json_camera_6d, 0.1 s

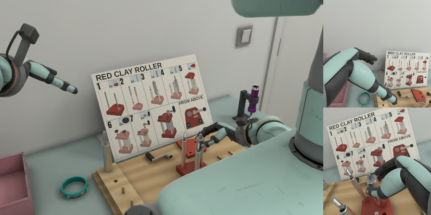R 118 99 849, -86 49 15, -10 -45 89, 24, tips 12 20 105, 17 56 106, 3 56 105. L -196 -50 556, 63 25 74, 65 36 -67, 81, tips 13 10 103, 18 -89 104, 3 -90 105. Base. Camera 614, 0 -88 -48
{"right": {"position": [0.118, 0.099, 0.849], "rotation": [-0.500, -0.747, -0.438, -0.102, -0.451, 0.887], "gripper": 0.024, "thumb": [0.012, 0.020, 0.105], "index": [0.017, 0.056, 0.106], "middle": [0.003, 0.056, 0.105]}, "left": {"position": [-0.196, -0.050, 0.556], "rotation": [0.432, -0.899, -0.067, 0.649, 0.362, -0.669], "gripper": 0.081, "thumb": [0.013, 0.010, 0.103], "index": [0.018, -0.089, 0.104], "middle": [0.003, -0.090, 0.105]}, "base": [0.000, 0.000, 0.000]}

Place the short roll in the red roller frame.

{"right": {"position": [0.130, 0.092, 0.846], "rotation": [-0.500, -0.747, -0.437, -0.102, -0.451, 0.887], "gripper": 0.030, "thumb": [0.012, 0.017, 0.105], "index": [0.017, 0.059, 0.106], "middle": [0.003, 0.059, 0.105]}, "left": {"position": [-0.196, -0.050, 0.556], "rotation": [0.431, -0.900, -0.068, 0.649, 0.361, -0.669], "gripper": 0.081, "thumb": [0.013, 0.010, 0.103], "index": [0.018, -0.089, 0.104], "middle": [0.003, -0.089, 0.105]}, "base": [0.000, 0.000, 0.000]}
